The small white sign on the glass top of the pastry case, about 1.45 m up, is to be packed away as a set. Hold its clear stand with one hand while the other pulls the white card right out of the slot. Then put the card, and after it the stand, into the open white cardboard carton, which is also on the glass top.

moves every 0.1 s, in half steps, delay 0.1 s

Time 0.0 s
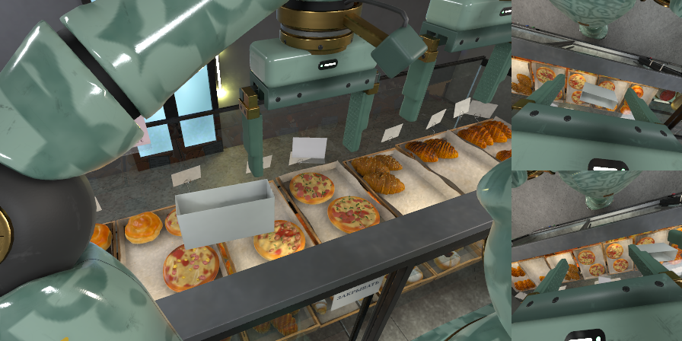C539 R562547342500600500407500464110e626525337 L516553323499600500407499464110e466529280

hold
R500502500500502500500 L499500502498498499500
R499506504499506502500 L498504503498496496500
R497512512495512504500 L493508507496494492500
R494520520494520505500 L489514512493490488500
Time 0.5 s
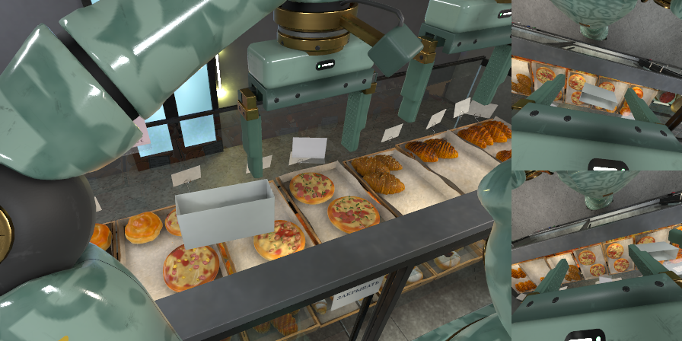C539 R562548342499600499406499467110e626526338 L515553323501600499407501462110e466530281

R491528528491528506500 L485520519491484482500
R490534532490534508500 L480524525489480478500
R488536535490538508500 L478528529486478474500
R488538535490538508500 L477528530485476473500
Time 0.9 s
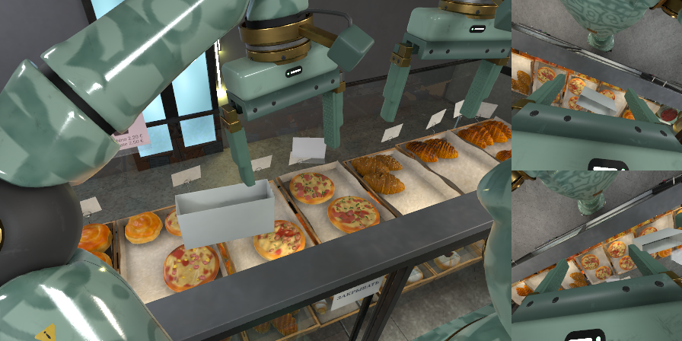C539 R560554348493600494401492488110e627531345 L512558328515599493413510451110e460536285

R489538534490538508500 L478528529485476473500
R491536535490538510500 L478528529486476474500
R491536538490538510500 L477528530486476474500
R489538541489538509500 L477528530486476471500
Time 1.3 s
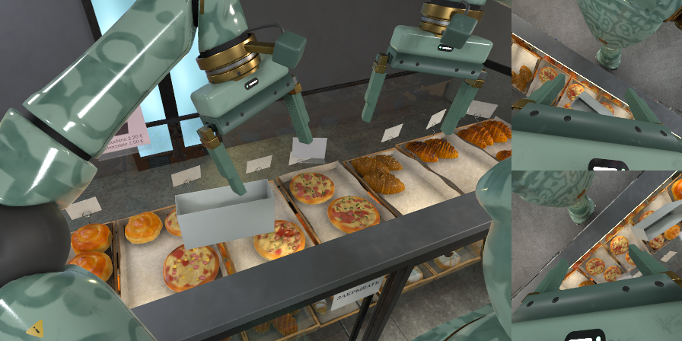C539 R558562356484598489402486516110e630539353 L507564334536592487426520435110e452546289

R487540544490538508500 L476528532486476471500
R487538547490536508500 L475528534485474473500
R488538550490536508500 L476526532485474473500
R488538553490538508500 L479526531485476473460
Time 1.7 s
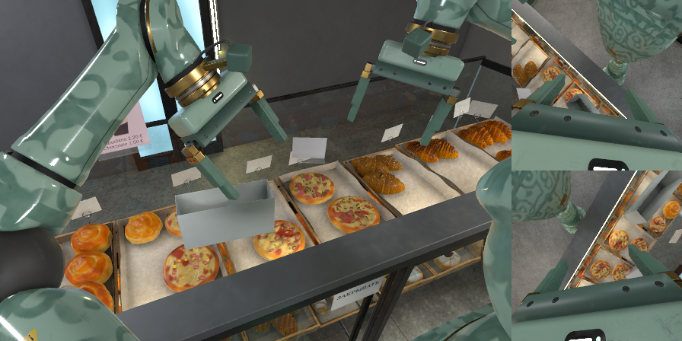C539 R555570365476596487411483543110e632547359 L502570341557581486445525421110e445558290

R489538555490538508500 L477526533486476474500
R488540557490538508500 L476526535486476471500
R487540559490538508500 L475526534486476471500
R487538559490538508500 L472526534485476473500
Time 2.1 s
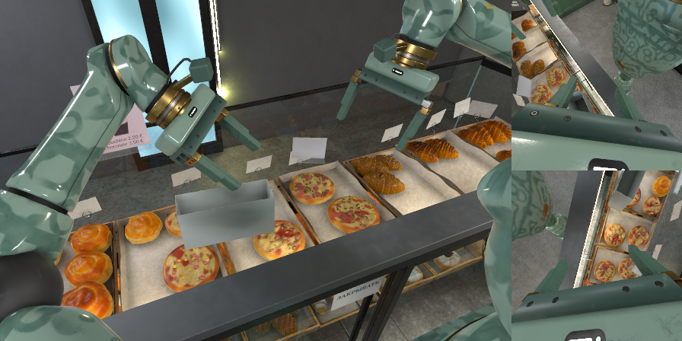C539 R552579377467594487428483567110e633555364 L497575348574566489465525410070e440568290

R488538557490538508500 L472526534486474474500
R489536555490538508500 L475526534488474472500
R490536554490538508500 L475526534486476471500
R489534551490538508500 L473524535485476473500
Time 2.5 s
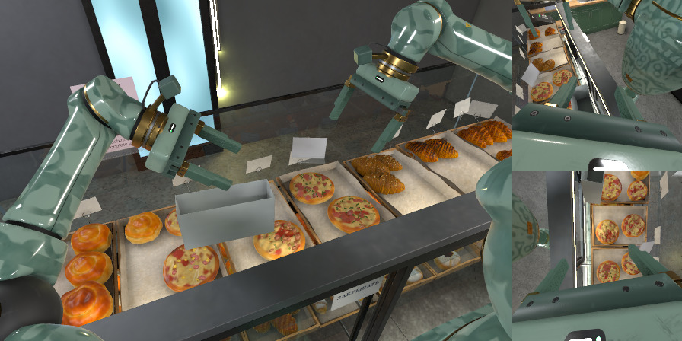C539 R550587389459591490450487585110e633562367 L492581355587549498486520403070e437578289

R489536551490538508500 L472524537485474473500
R491534549490536508500 L472524537488474472500
R492534548490538508500 L472526534488476472500
R490532546490538508500 L473524532486478474500
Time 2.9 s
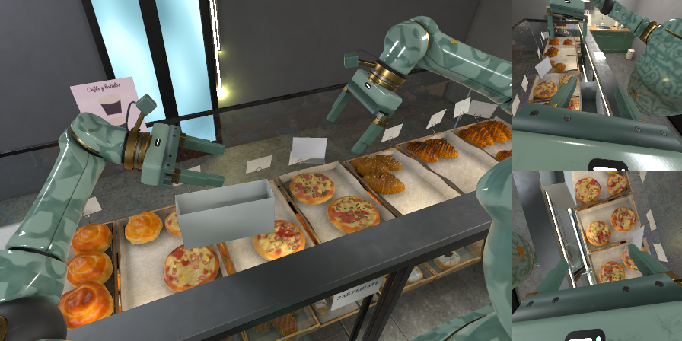C539 R547595400452588495475492597110e633568370 L486586363595531510508510401070e435587288

R492530543491536506500 L477520530487480477500
R493528539491530506500 L480516525489482480500
R497520529494522505500 L485512519493486485500
R498512518496516502500 L490508510496492492500
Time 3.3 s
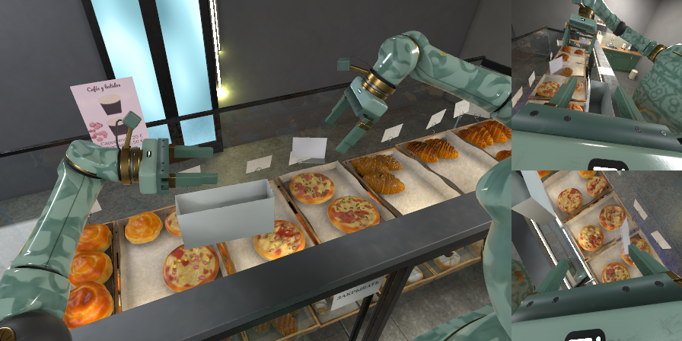C539 R546601409448585501500499600110e632573371 L481590370596517522522499402070e434593287

R499506509499508502500 L497502505498496496500
L500500500
hold
hold
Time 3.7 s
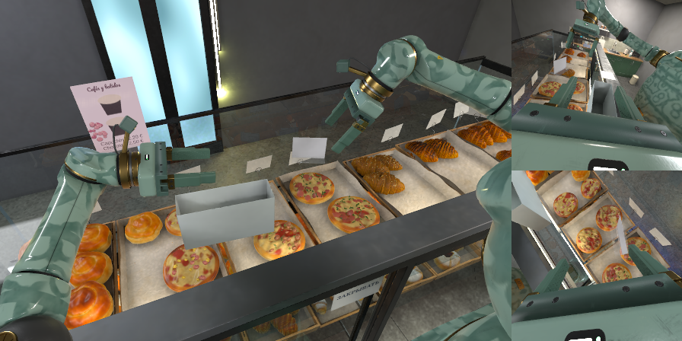C539 R545602411447585502505500600110e632575372 L480591371596514524525497403070e434595286

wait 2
R501498498
L502498497
R502498497 Le498490496
hold
R501498498
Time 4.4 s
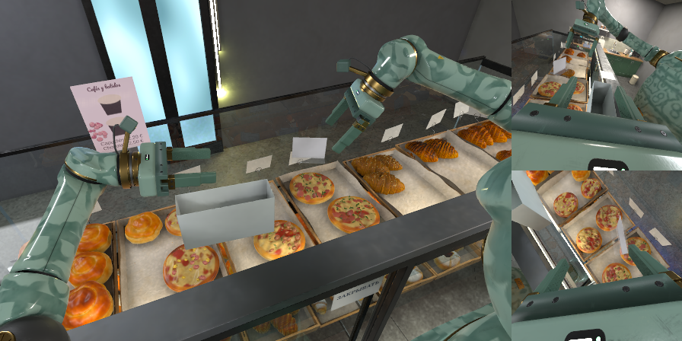C539 R545602411447585503505500600110e632575371 L480591370596514524525497403070e434594286

hold
R500500500
R498502506
R497506515500502500500
R496510531
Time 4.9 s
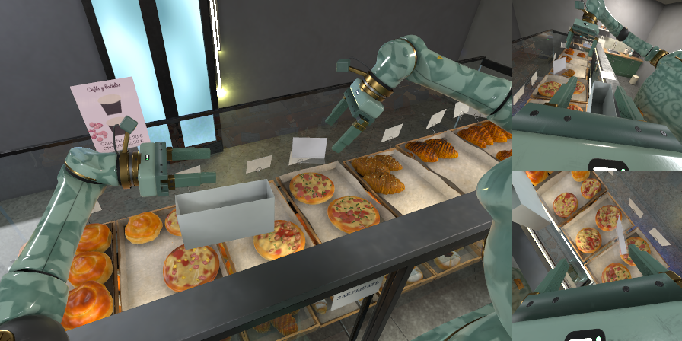C539 R545602412447585503505500600110e632575372 L480591370596514524525497403070e434594286

R492516543500502500460
R488526557500502500460
R483534561500502500460
R477540547502502501462
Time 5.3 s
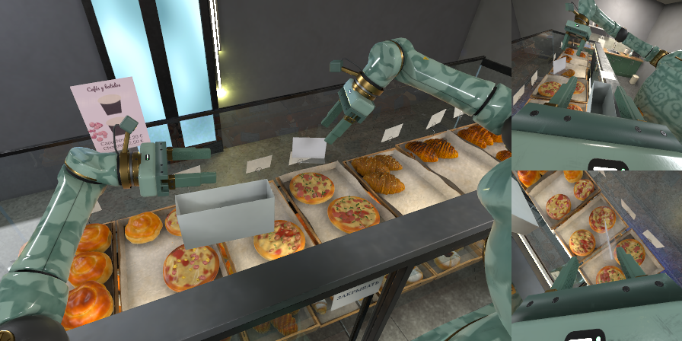C539 R543607422447585503506501600058e626576373 L480591370596514524525497403070e434594286

R475544529
R477538513
R482530502501500498500
R488520499
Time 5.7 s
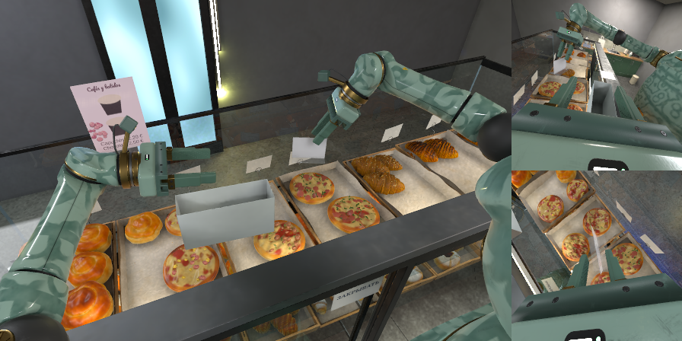C539 R538615428447585503507500600032e617580374 L480591370596514524525497403070e434594286

R493512500
hold
hold
R501498498500500500468
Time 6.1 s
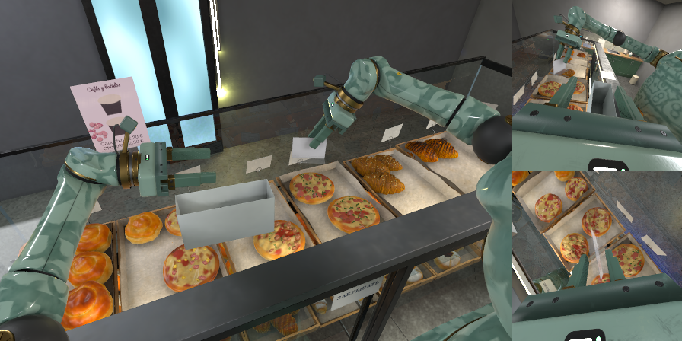C539 R537618428447585504507500600032e615582374 L480591370596514524525497403070e434594286

hold
hold
hold
hold
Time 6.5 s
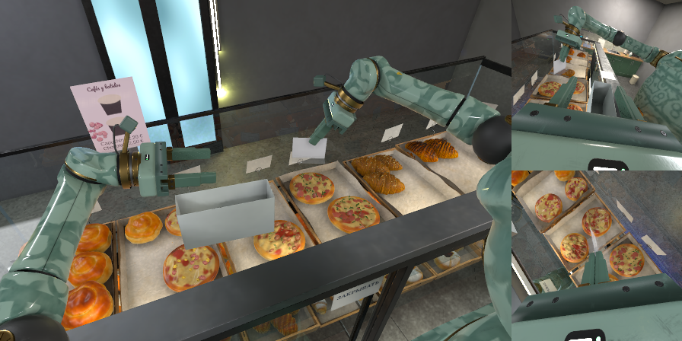C539 R537618428448585504507500600000e615582374 L480591370596514524525497403070e434594286

hold
R501490498
R499476497
R497458491499498502500
R489444478501496503500
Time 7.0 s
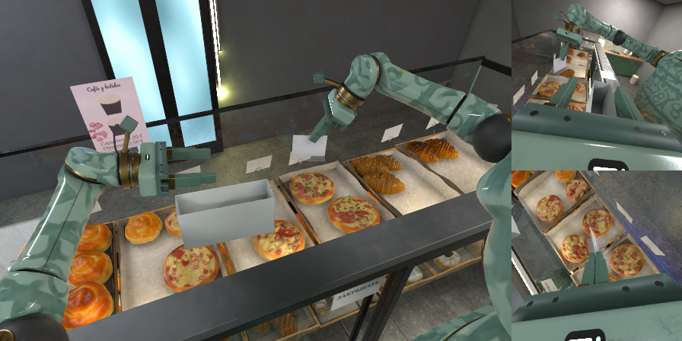C539 R537615428447585503507500600000e614580374 L480591370596514524525497403070e434594286

R472438452499492504500
R456440426499488504500
R446444409498484506500
R442446407497484508500
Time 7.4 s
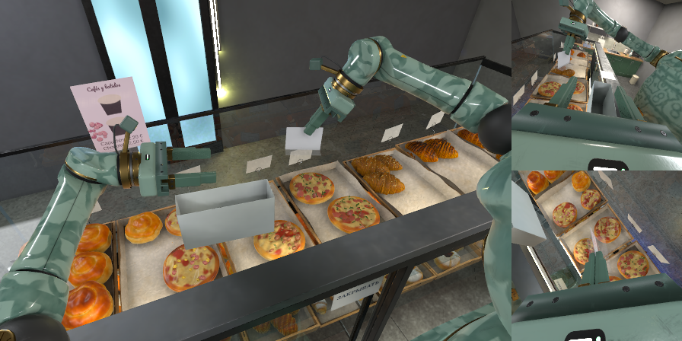C539 R530603417445583500500500600000e614575373 L480591370596514524524497403070e434594286

R442448404497482508500
R443448406497482508500
R443448406497482508500
R444448408497484508500
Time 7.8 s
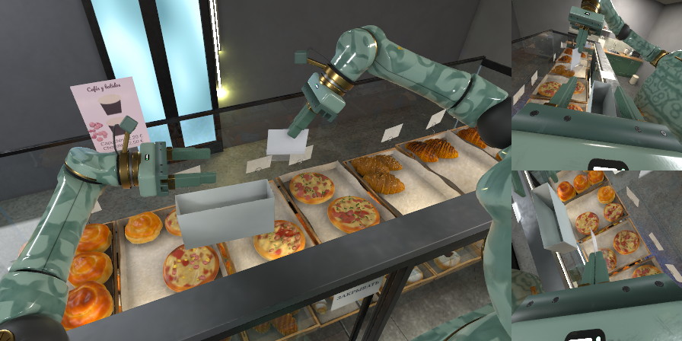C539 R518592397441580491488502599000e612571372 L480591370596514524524497403070e434594286

R448450413498486506500
R454458422498486506500
R466468443497488505500
R480478465
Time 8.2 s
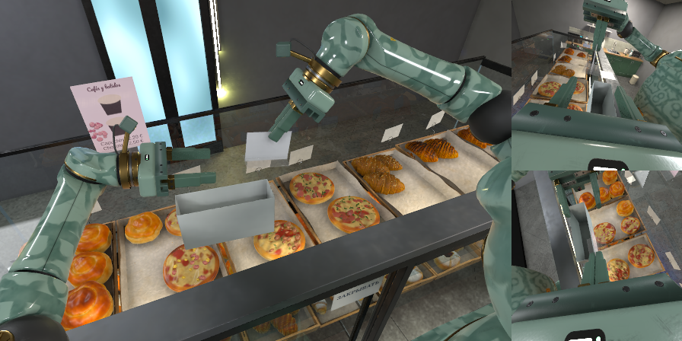C539 R507582380439577484477502597000e605567370 L480591370596514524524497403070e434594286

R493490485499498502500
hold
hold
hold
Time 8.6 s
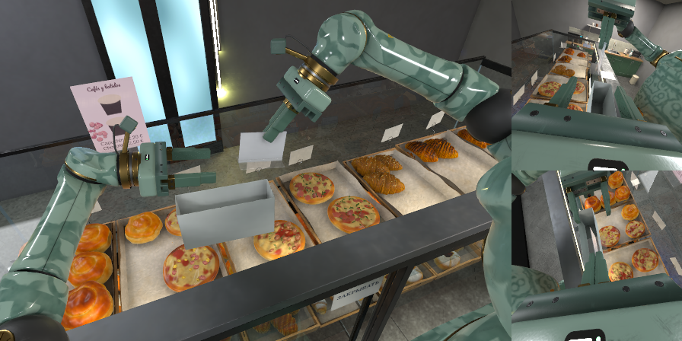C539 R505580377439577482475503597000e603566369 L480591370596514524524497403070e434594286

L510500500
L525502503
L546506507
L563508511
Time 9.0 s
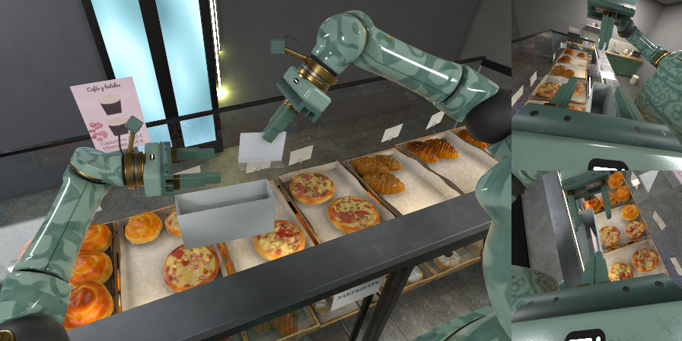C539 R505580377439577482475503597000e603566369 L483591371596514524525497403070e434594286

L564508512
L555506511
L540506508
L524504504
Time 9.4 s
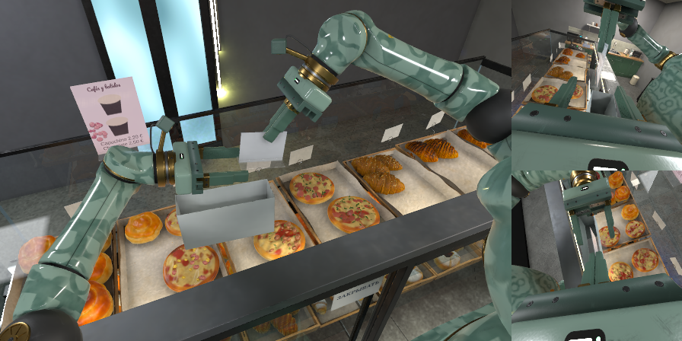C539 R506580378438577482475503597000e603566369 L496593374596514524524497403070e435596289

hold
L503500499
hold
L501500498500500500460
L501498498500500500460
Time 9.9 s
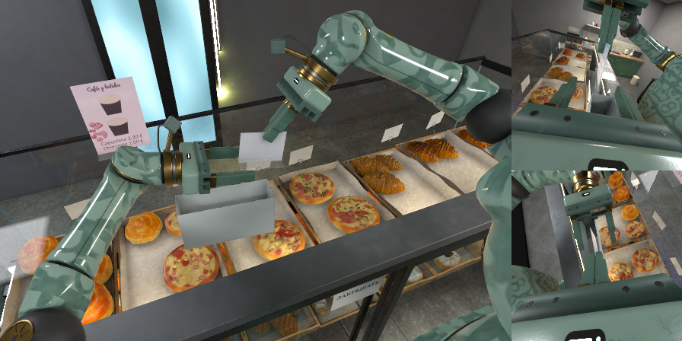C539 R505580377438577482475503597000e603566369 L498593374596514524525497403070e436597290

L501498498500500500460
L501498498500500500490
L501498498500500500490
L501498498500500500490
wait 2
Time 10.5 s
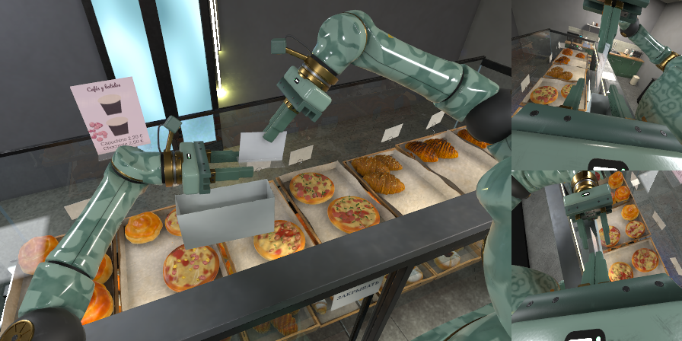C539 R505580378438577482475503597000e603566369 L498593374596514524525497403044e436597290

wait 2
R501494498
R503488499
R503476499
R505466496
R502462472498494499500
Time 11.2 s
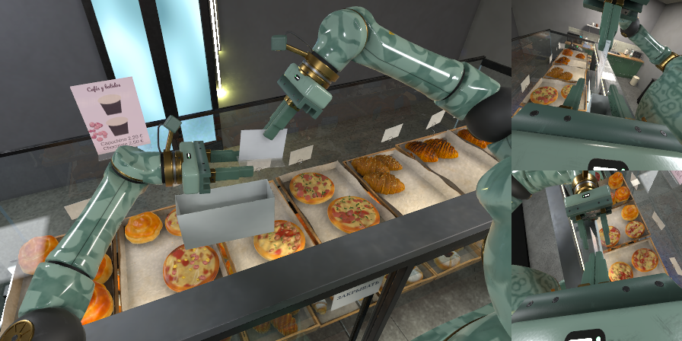C539 R506578378439577482475503597000e603565368 L498593374596514524525497403044e436597290

R501466442494488498500
R506480410491484499500
R515492389489482498500 L498500499
R523498382489482498500 L495500507497498501500
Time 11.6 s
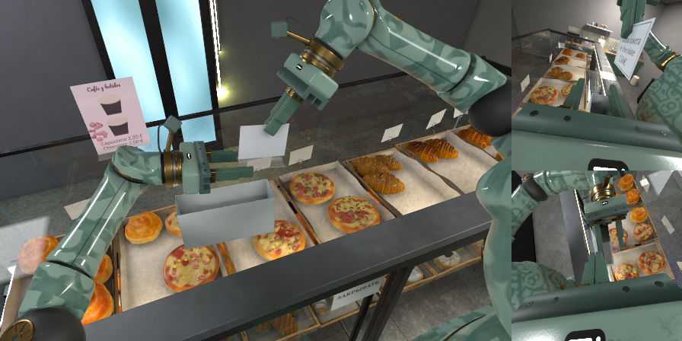C539 R506572364441576473467508594000e603562367 L498593374596514524525497403044e436597290

R521502388492484497500 L488502518496494502500
R500520430500492493500 L475504536491490506500
R475538480507502490500 L461506553485486507500
R454544539512510489500 L444508571480482508500
